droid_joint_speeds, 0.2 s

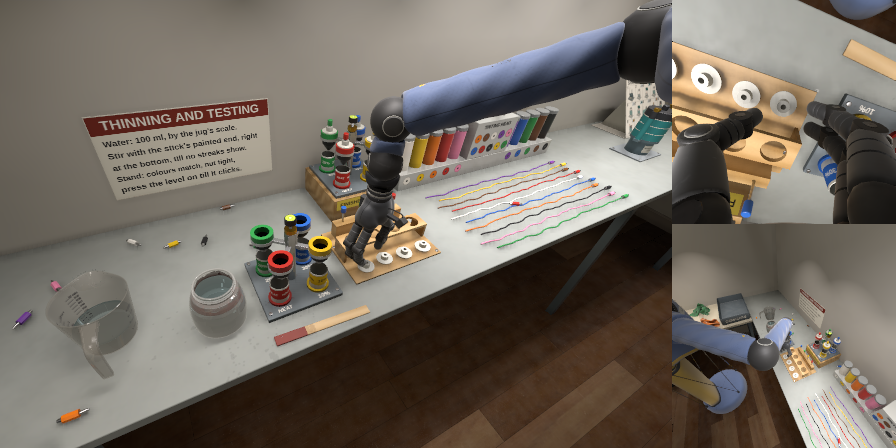R joints 95 64 -119 106 -65 -5 41, 659 -497 79, 1 0 -100, 1 100 0, 57, tips 0 -40 176, 15 39 178, -15 39 178. Torso joints 832. Base. Camera 280 45 695, 53 -57 -63, -69 -72 7

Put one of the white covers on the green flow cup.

[0.00, 0.00, 0.00, 0.00, 0.00, 0.00, 0.00, 0.78, 0.000, 0.027, 0.000, 0.000, -0.021, 0.000, 0.000, -0.026, 0.000, 0.000, 0.000, 0.000, 0.00]
